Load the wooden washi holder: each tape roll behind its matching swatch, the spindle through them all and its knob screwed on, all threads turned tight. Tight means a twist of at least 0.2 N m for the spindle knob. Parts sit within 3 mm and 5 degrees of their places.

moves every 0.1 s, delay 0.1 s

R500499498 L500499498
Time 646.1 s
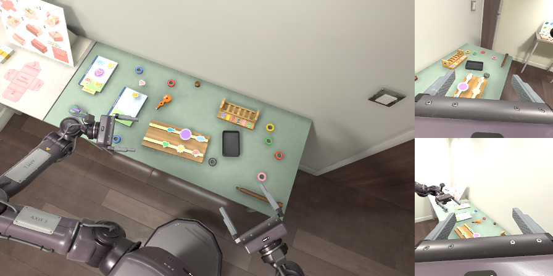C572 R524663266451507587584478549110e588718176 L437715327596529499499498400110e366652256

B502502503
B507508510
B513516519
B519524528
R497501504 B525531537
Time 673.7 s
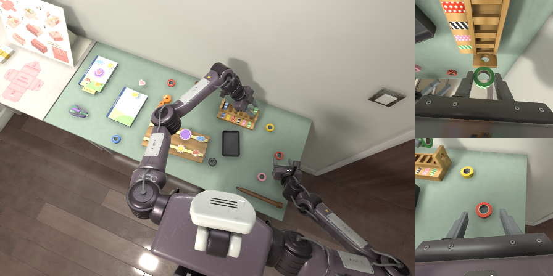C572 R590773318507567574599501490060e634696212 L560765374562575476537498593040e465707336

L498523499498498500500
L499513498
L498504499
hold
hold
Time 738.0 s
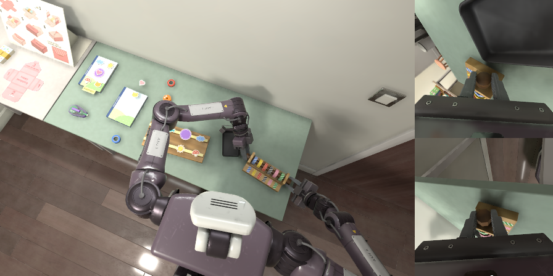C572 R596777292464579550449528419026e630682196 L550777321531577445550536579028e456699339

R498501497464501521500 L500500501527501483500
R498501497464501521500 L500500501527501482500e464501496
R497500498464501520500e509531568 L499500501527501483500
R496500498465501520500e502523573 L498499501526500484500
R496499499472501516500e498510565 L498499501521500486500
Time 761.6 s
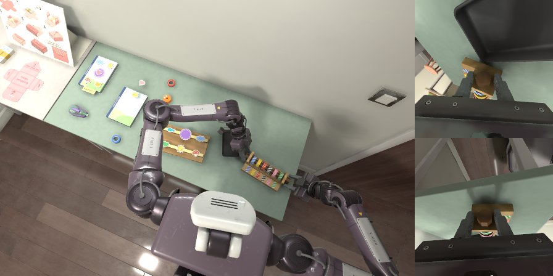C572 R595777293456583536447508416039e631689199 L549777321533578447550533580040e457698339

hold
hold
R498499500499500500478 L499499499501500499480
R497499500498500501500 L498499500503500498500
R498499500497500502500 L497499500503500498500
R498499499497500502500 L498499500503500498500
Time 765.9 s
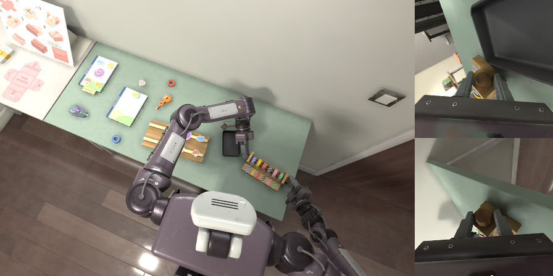C572 R595776294485558580463572441039e624685185 L549776321516557420537572559039e484696334

R498499499
hold
hold
R499499499499500501478e502498504 L499500499501500500480
R499499499498501502500e503496505 L499500499502500499500
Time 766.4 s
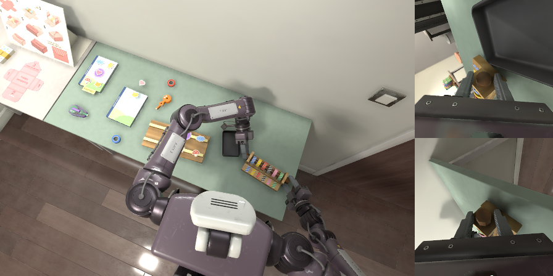C572 R595776294485557580463572441039e624684186 L549776321516558420537572559039e483696334

R499499499497500502500e502497504 L499500499503500498500
R499499500497500501500e502498504 L498500500503500498500
R499500499497500501500e501500502 L498499499503500498500
R498500499496500502500 L498500499503500498500
R498500500492500505500 L498500499505500497500
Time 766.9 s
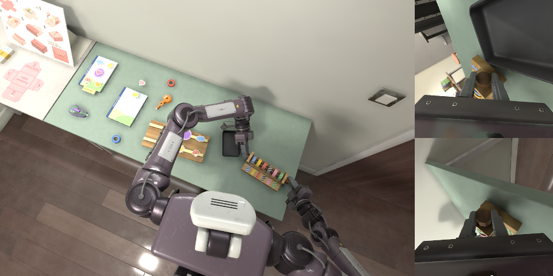C572 R595776294483561577460567438028e624683186 L549776321517561423540567562028e479696335

R498500499487500508500 L499501499508500495500
R498500499486500508500 L499501499508500495500
R498500499488500507500 L499500499506500496500
R499500499489500506500 L499500499506500496500
R499500499489500506500 L499500500507500496500
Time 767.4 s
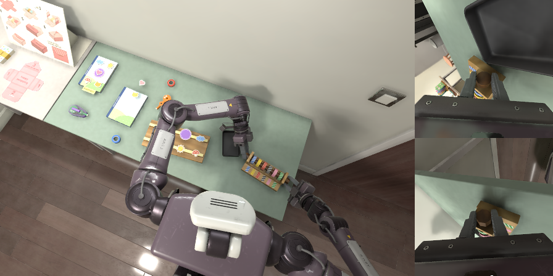C572 R595777294473573563452546426028e625684188 L549777321523569431544556570028e469696338

R499500499489500506500 L499500500506500496500
R498500499488500507500 L499500499506500496500
R498501499480499512500 L499501500511500493500
R498500498472499517500 L499501500516500490500
R498500498475500515500 L499501500514500491500
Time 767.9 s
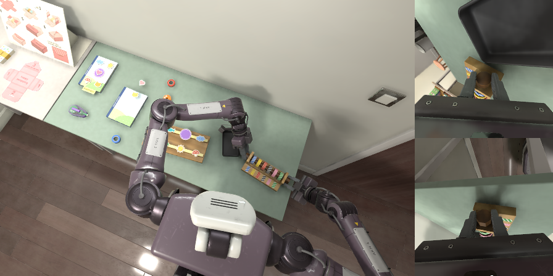C572 R595777293458582540447513416028e632688201 L549777321531577444549538578028e457696339

R498499499483500509500 L498500500510501494500
R498500499487500507500 L498500500507501496500
R498500498488500507500 L499500499506501496500
R499500498488500506500 L499500499506501496500
R499499499488500507500 L499500499507500495500
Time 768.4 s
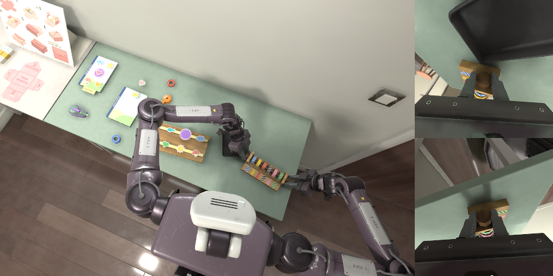C572 R594777293442580514448477418028e635691214 L549777322539581457553518583028e451696339

R498500498480500512500 L499500500511500493500
R498500498472500517500e502509562 L499500500516501490500
R498499499473500516500e498502565 L499500501515500490500
R498499499479500512500 L498500500511500492500
R498499499488500506500e494498534 L498500499506501496500
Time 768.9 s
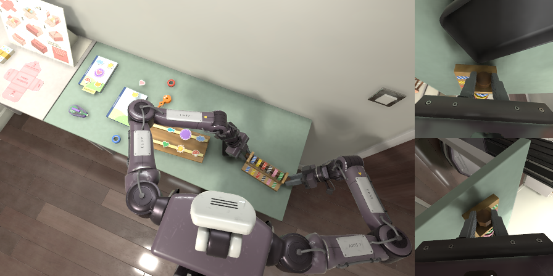C572 R594776292423561484460434436028e635694241 L550777322552582477553491584028e441697338

hold
hold
hold
R499500499500500499511 L499500499500501500511
hold
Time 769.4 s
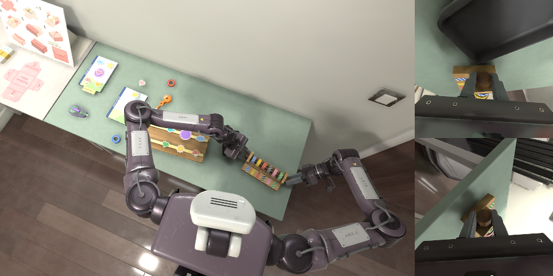C572 R594776292420557480463428441028e635693244 L550777322554582480553486584028e440697337

hold
hold
hold
hold
R499499499503500498500 L499499499499500501500
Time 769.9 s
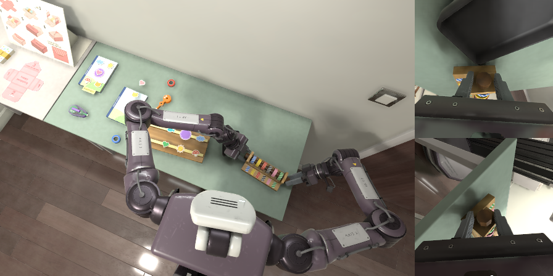C572 R594776292421558480463428441039e635693244 L550777322553582479553486583039e440697338

R499499500509500494500 L499499499495500504500
R500500499517500489500 L499499498490500506500
R500500499524500485500 L498499498486500509500
R500500500528500482500 L498499498483500511500
R500500501530500481500 L499499499482500511500
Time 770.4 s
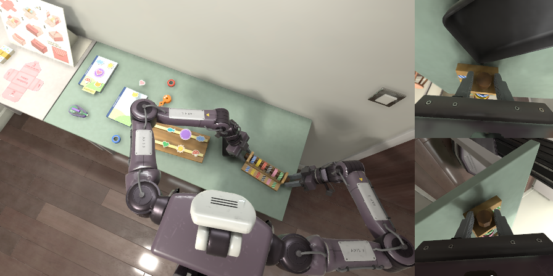C572 R594777292436577503451462422039e636690221 L549777322542582462554511584039e448697339

R500500502531501480500 L498500499481500512500
R499499502531501480500 L498499498481500512500e533497499
R499498502531500481500 L498499498482500512500
R499499501531500481500 L498499499482500512500
R500499500530500481500e479497461 L499499498482500511500
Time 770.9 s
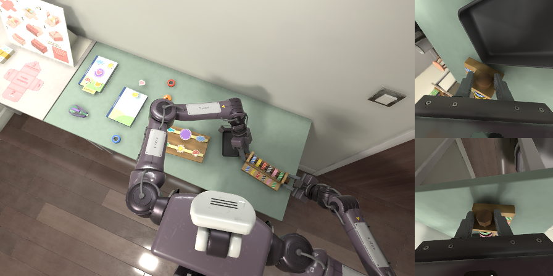C572 R594777294466579552449531420039e627687191 L549777321524571434546551572039e466697338

R500499500529500482500 L499499498484500510500
R500498501525500484500 L499498499487500508500
R500499499518500488500 L499498500490500506500
R500500499512500492500e506496508 L499499499494500504500
R500500499506500496500
